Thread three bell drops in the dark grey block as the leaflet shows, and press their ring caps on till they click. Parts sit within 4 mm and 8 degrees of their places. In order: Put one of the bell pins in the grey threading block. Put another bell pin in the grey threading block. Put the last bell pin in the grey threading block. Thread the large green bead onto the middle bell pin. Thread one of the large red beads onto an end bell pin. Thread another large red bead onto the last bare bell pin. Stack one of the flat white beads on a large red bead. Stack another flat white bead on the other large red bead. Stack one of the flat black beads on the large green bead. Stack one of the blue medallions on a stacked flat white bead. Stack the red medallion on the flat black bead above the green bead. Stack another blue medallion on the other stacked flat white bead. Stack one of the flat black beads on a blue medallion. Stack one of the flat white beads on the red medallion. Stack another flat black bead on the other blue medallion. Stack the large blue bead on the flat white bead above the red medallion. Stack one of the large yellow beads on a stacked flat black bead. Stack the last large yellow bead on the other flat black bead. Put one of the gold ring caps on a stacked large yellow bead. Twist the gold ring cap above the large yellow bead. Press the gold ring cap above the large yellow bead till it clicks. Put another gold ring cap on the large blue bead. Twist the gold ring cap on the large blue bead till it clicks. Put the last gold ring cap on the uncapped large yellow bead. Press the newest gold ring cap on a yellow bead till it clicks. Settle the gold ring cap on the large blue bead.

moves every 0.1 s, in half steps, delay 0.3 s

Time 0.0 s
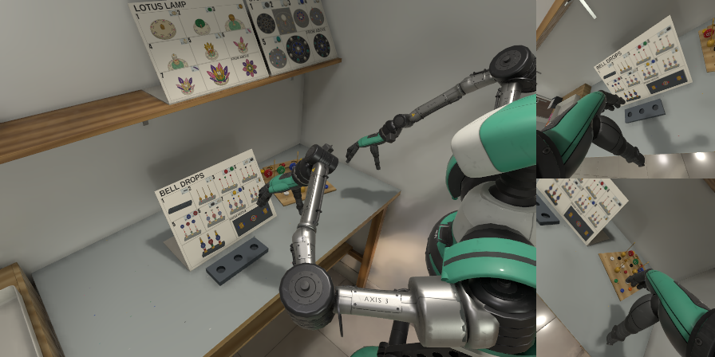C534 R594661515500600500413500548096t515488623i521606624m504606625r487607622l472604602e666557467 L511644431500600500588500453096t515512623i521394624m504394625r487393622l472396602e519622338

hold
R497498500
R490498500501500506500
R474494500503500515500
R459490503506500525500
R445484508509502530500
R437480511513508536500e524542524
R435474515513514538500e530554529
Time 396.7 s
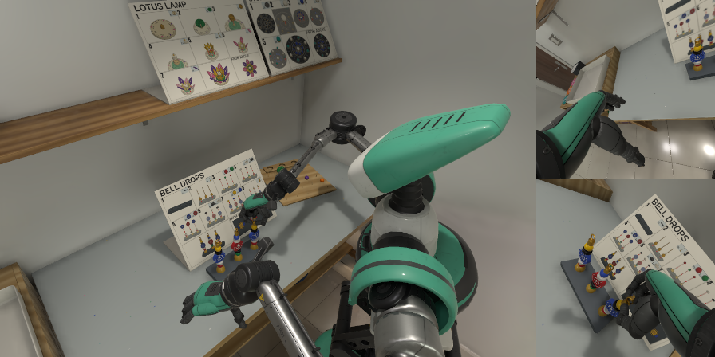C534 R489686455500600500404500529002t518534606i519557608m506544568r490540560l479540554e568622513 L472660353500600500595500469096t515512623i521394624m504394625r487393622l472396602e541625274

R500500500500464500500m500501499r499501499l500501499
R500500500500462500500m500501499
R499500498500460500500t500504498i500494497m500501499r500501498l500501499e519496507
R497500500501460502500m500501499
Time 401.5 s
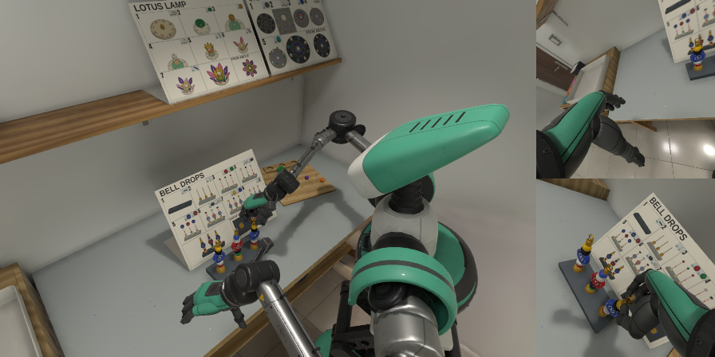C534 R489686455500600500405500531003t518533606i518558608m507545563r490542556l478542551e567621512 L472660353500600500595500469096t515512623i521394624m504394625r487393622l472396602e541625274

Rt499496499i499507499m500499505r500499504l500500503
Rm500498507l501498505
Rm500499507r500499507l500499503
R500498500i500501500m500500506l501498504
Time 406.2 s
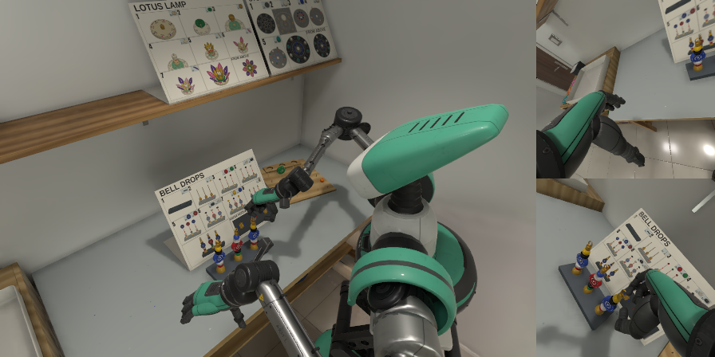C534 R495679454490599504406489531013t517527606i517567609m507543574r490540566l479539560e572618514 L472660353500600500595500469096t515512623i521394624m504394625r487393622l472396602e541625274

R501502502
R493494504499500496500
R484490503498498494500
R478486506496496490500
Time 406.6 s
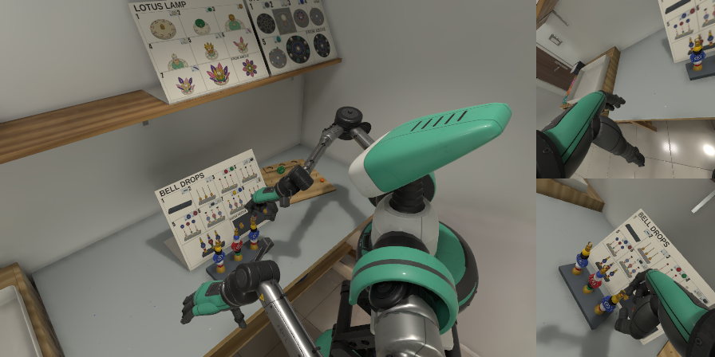C534 R495679454490599504405490531013t517527606i517567608m507543574r490540566l479539560e572618514 L472660353500600500595500469096t515512623i521394624m504394625r487393622l472396602e541625274

R475484508495496488500
R478486506496496490500
R486492505498498494500
R494496502
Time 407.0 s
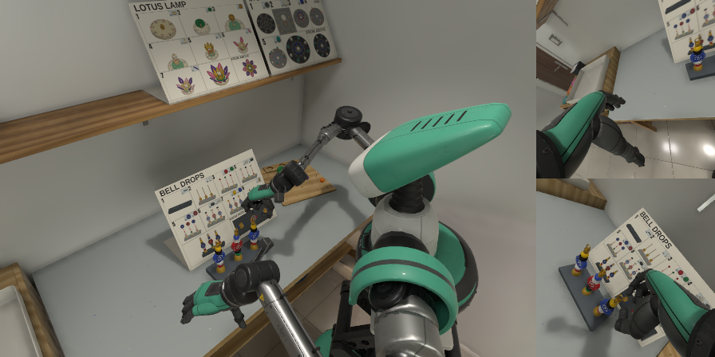C534 R492676455496600502405496530013t517527606i517567608m507543574r490540566l479539560e571617514 L472660353500600500595500469096t515512623i521394624m504394625r487393622l472396602e541625274

hold
hold
R500500500
hold
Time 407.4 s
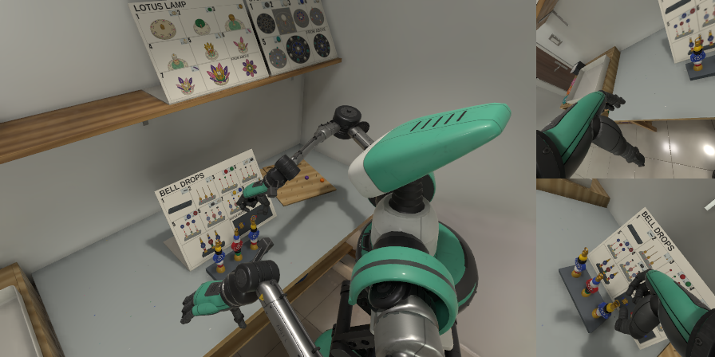C534 R489675456500600500404500528013t517527606i517567608m507543574r490540566l479539560e570616513 L472660353500600500595500469096t515512623i521394624m504394625r487393622l472396602e541625274

hold
R500502500
R500506500
R500510500
R500512500
R500512500
R500512500
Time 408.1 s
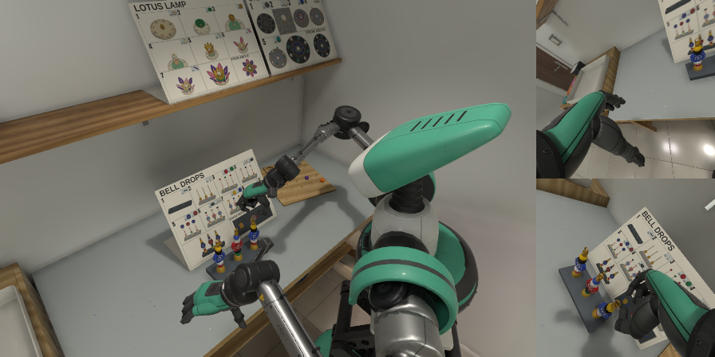C534 R489676456500600500404500529013t517527606i517567608m507543574r490540566l479539560e570617513 L472660353500600500595500469096t515512623i521394624m504394625r487393622l472396602e541625274

R500510500
R500510500
R500512500
R500512500
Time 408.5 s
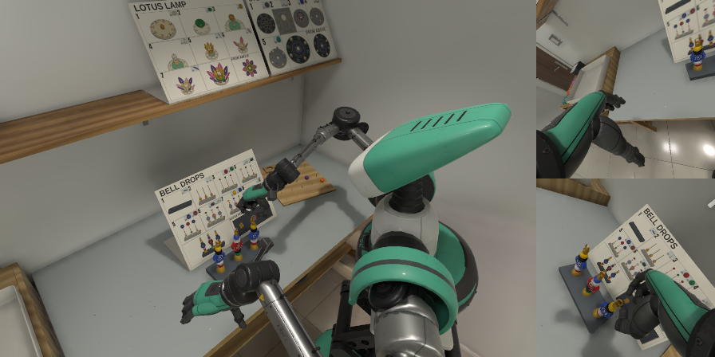C534 R489678456500600500404500529013t517527606i517567608m507543574r490540566l479539560e570618513 L472660353500600500595500469096t515512623i521394624m504394625r487393622l472396602e541625274

R500512500e494498500
R500512500e493498498
R499510498e496500498
R500510500
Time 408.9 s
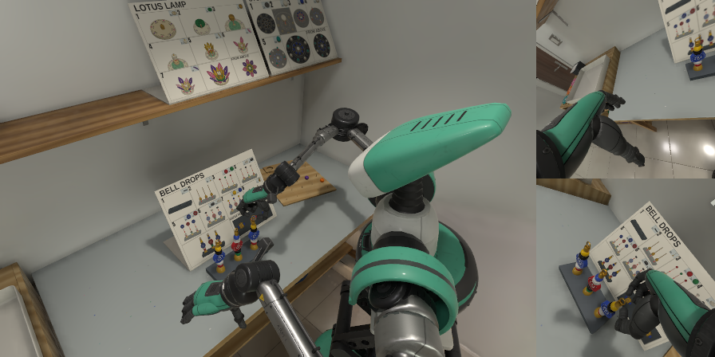C534 R489681456500600500404500528013t517527606i517567608m507543574r490540566l479539560e569619513 L472660353500600500595500469096t515512623i521394624m504394625r487393622l472396602e541625274

R500510500
R500512500
R500512500
R500510500
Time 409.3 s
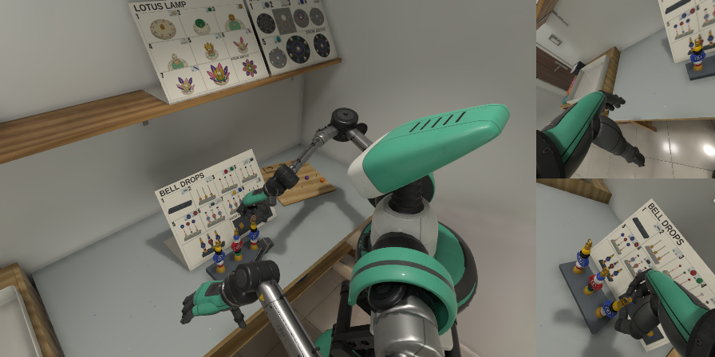C534 R489683455500600500404500528013t517527606i517567608m507543574r490540566l479539560e568619513 L472660353500600500595500469096t515512623i521394624m504394625r487393622l472396602e541625274

R500510500
R500508500
hold
hold
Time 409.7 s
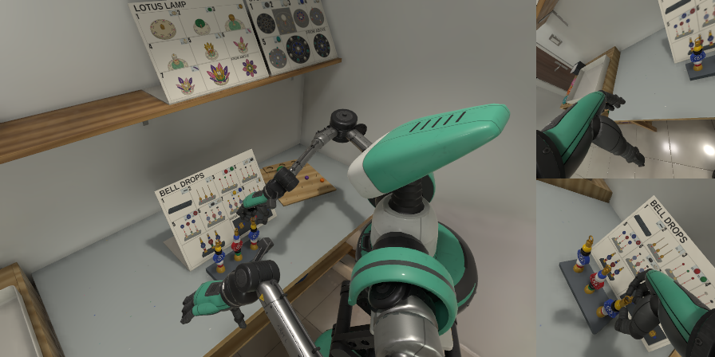C534 R489686456500600500404500529013t517527606i517567608m507543574r490540566l479539560e568620513 L472660353500600500595500469096t515512623i521394624m504394625r487393622l472396602e541625274

hold
Rt501505500i501495500
hold
Ri500495500
Rt500502500i500495500
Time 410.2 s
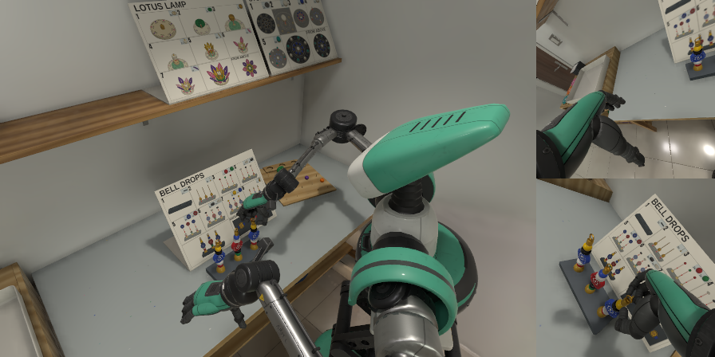C534 R489687456500600500404500529013t517527606i517567608m507543574r490540566l479539560e568620513 L472660353500600500595500469096t515512623i521394624m504394625r487393622l472396602e541625274

Ri501495500
Rt500502500i501495500
Rt500501500i500499500
Rt500501499i500498499m500500499r500500499l500500499
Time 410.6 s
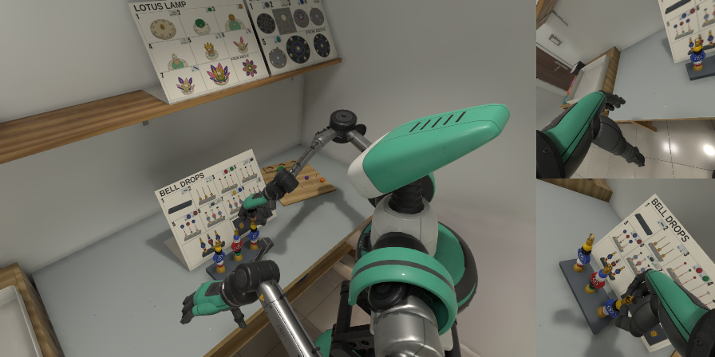C534 R489687456500600500404500529005t518532606i518561608m507543574r490540566l479539560e568620513 L472660353500600500595500469096t515512623i521394624m504394625r487393622l472396602e541625274

Rt500503498i500496497m500500497r500500497l501500497
Ri501496497
Rt500505498i501495498m500500497r500500497l501501497
Rm500500497r500500497l501500497
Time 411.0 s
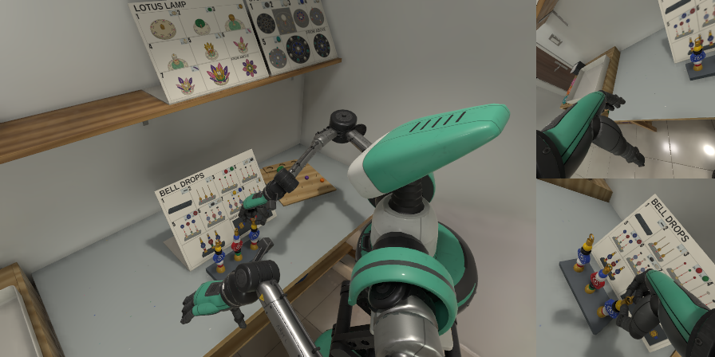C534 R489687456500600500404500529003t518532606i518558608m507543574r490540566l479539560e568620513 L472660353500600500595500469096t515512623i521394624m504394625r487393622l472396602e541625274

Rm500500497r500500497
Rm500500497r500500497l500500498
hold
R500500500502496499500t501504498m500500497r500501497l500501498
